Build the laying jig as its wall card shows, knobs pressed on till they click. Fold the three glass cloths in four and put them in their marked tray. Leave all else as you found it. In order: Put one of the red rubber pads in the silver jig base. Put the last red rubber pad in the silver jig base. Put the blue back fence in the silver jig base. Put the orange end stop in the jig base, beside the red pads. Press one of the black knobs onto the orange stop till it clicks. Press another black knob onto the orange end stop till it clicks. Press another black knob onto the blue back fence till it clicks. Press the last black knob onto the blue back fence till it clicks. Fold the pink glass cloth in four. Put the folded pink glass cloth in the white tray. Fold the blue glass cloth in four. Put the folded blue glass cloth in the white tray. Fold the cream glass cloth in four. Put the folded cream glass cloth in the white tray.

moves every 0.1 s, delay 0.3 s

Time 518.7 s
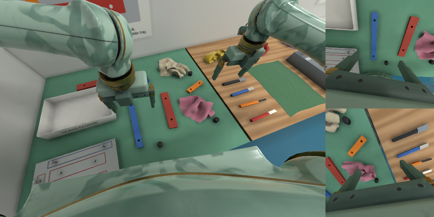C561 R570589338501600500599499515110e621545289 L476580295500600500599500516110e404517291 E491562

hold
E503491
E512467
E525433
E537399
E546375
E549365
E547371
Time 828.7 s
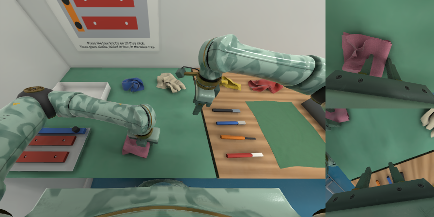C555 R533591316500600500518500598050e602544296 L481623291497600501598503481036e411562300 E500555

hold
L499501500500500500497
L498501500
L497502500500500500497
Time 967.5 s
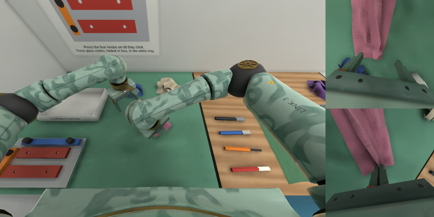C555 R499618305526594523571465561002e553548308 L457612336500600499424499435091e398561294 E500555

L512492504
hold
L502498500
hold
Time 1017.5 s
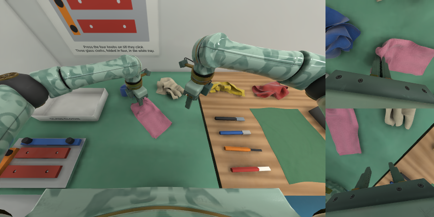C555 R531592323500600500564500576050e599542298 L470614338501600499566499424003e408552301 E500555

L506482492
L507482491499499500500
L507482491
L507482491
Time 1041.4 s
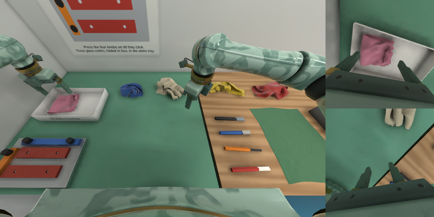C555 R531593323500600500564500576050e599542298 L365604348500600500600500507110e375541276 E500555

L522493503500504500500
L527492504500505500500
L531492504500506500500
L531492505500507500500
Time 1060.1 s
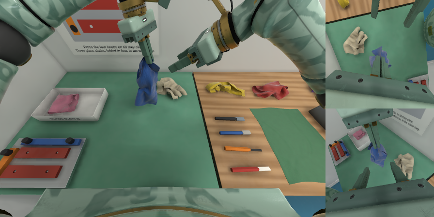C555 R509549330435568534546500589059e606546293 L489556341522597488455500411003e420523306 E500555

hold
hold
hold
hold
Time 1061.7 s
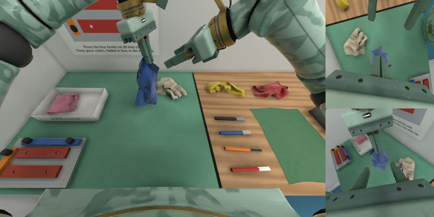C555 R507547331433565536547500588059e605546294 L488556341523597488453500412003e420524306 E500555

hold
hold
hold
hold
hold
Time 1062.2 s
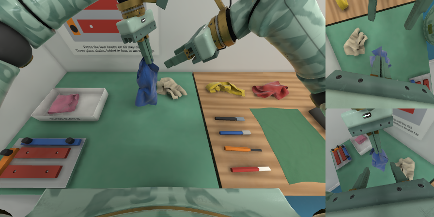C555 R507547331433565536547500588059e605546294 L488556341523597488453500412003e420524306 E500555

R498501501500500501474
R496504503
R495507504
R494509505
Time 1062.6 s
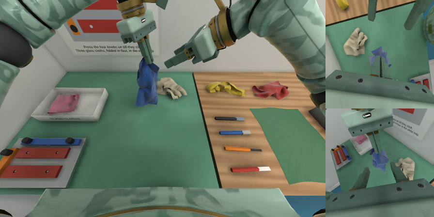C555 R507547331433565536547500588059e605546294 L488556341523597488453500412003e420524306 E500555

R493510506
R492510506501501500500
R492510506
R493510505
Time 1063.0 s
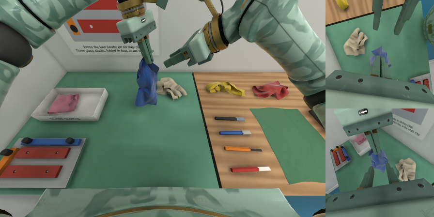C555 R504551333432564535547501588033e603549295 L488556341523597488453500412003e420524306 E500555

R493510505
R493509506
R494507505
R495505503
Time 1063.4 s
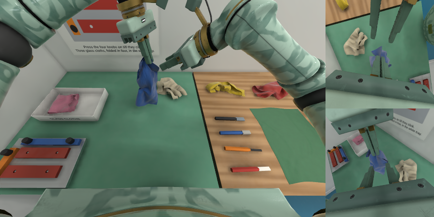C555 R501555336432564536547500588033e600552296 L488556341523597488453500412003e420524306 E500555

hold
hold
hold
hold
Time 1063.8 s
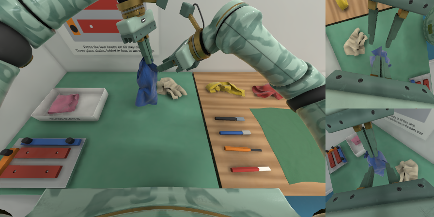C555 R499558338432564536547500588033e598554297 L488556341523597488453500412003e420524306 E500555

R500500500
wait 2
R500499499
hold
R498501500
R496503502
R493506503
R492508504
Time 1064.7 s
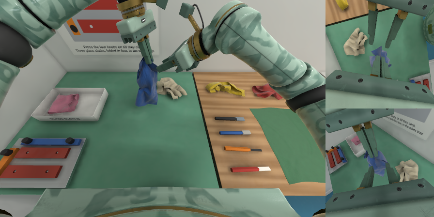C555 R499558338432564537548500588033e597554297 L488556341523597488453500412003e420524306 E500555

R490509504
R491508504
R493506503
R495504502
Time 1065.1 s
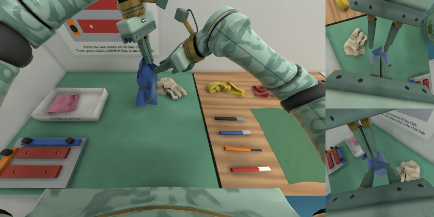C555 R496561340432564536547500588033e595556298 L488556341523597488453500412003e420524306 E500555

hold
R499500500
hold
hold
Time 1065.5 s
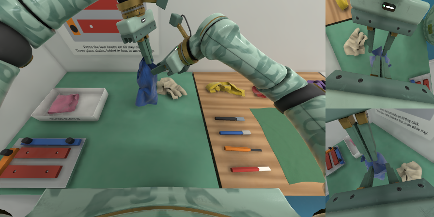C555 R493564341432564536547500588033e592558299 L488556341523597488453500412003e420524306 E500555

R500499499500500500495
hold
R500500499500500500495
hold
R500500499500500500495
R500499499
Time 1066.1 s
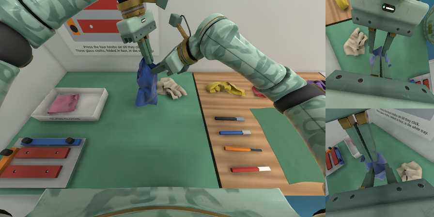C555 R493564341432564537547500588028e592558299 L488556341523597488453500412003e420524306 E500555

R500499499500500500495
hold
R500499500500500500496
hold
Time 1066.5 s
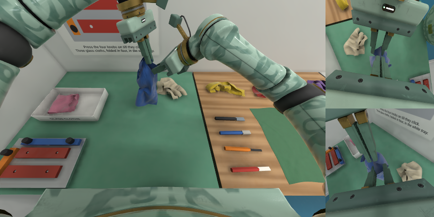C555 R493564341432564536548500588018e592558299 L488556341523597488453500412003e420524306 E500555

R500499499500500500497
hold
R501500501500500500497
hold
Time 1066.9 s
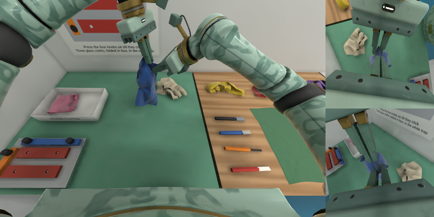C555 R493564341432564536547500588009e592558299 L488556341523597488453500412003e420524306 E500555

R502500503 L499500498499501500508
hold
R502500503501502500500 L499499497
R502500502501502500504
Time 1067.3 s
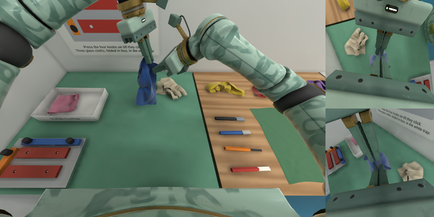C555 R492564340432564535546501589002e592558299 L488556341523597489453501412003e420524306 E500555

hold
L499500497499500501508
hold
hold
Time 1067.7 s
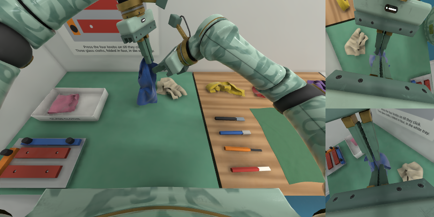C555 R492564340432564536547500589002e592558299 L488556341524596489453501412004e420524306 E500555

L500499498
L500499498499501500500
hold
hold
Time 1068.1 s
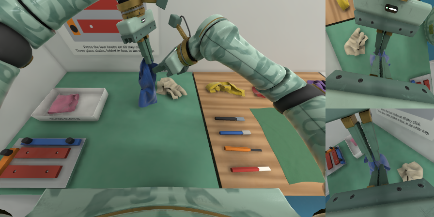C555 R492564340432564536547500588002e592558299 L488556341523597489453501412005e420524306 E500555

hold
hold
hold
hold
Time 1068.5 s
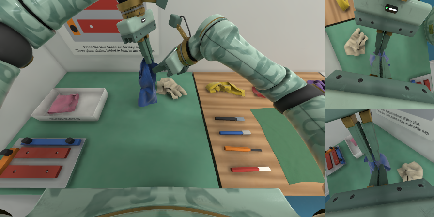C555 R492564340432564536547500588002e592558299 L488556341524596488453501412004e420524306 E500555

hold
hold
hold
hold
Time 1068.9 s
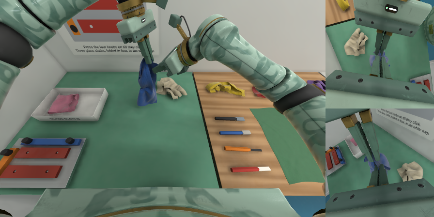C555 R492564341432564536547500588002e592558299 L488556341524596488453501412004e420524306 E500555

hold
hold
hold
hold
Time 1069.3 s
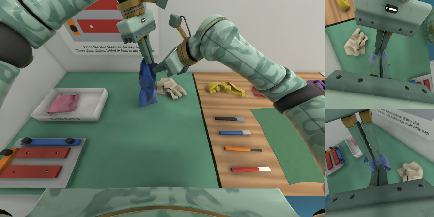C555 R492564341432564536547500588002e592558299 L488556341524596488453501412004e420524306 E500555

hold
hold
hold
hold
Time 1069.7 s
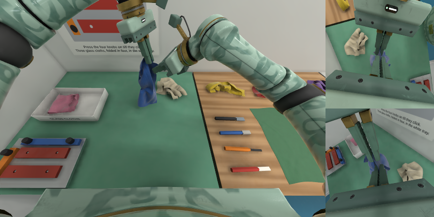C555 R492564341432564536547500588002e592558299 L488556341524596488453501412004e420524306 E500555

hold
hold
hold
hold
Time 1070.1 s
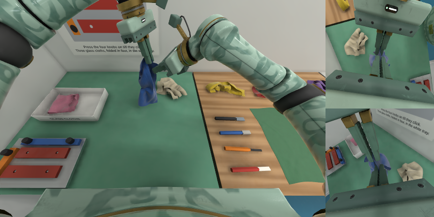C555 R492564341432564536547500588002e592558299 L488556341524596488453501412004e420524306 E500555

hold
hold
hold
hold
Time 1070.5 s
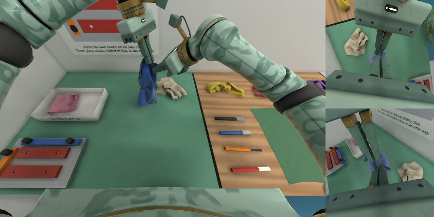C555 R492564341432564536547500588002e592558299 L488556341524596488453501412004e420524306 E500555

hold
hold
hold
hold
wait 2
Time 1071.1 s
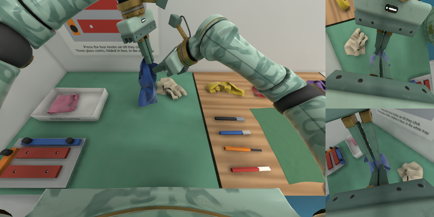C555 R492564341432564536547500588002e592558299 L488556341524596488453501412004e420524306 E500555

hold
R502500502
R503501501
R504502500
R505503499
R505503498
R505503498e503505497
R505503498
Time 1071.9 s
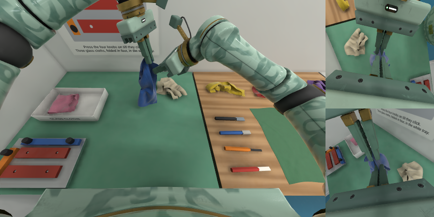C555 R493564340432564536547500588002e592558298 L488556341524596488453501412004e420525306 E500555

R505503498 L498499499
R506503498
R505504498
R504504498
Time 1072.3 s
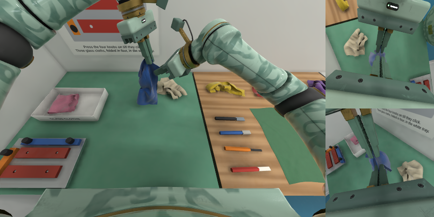C555 R494565339432563536547500588002e594560297 L489557341524596488453501412004e420525306 E500555

R504503498
hold
L499498500500500500508
hold
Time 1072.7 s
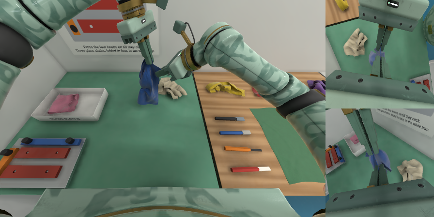C555 R495566338432563537547500588002e595561296 L488557341524596488453500412003e420525306 E500555

hold
hold
hold
hold
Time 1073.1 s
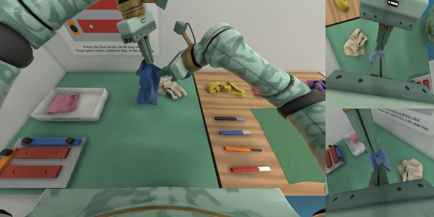C555 R496566338432564537547500588002e595561296 L488557341524596487453500412003e420525306 E500555

hold
hold
hold
hold
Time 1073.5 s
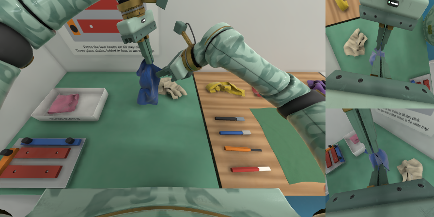C555 R496566338432564537547500588002e595561296 L488557341524596487453500412003e420525306 E500555

hold
hold
hold
hold
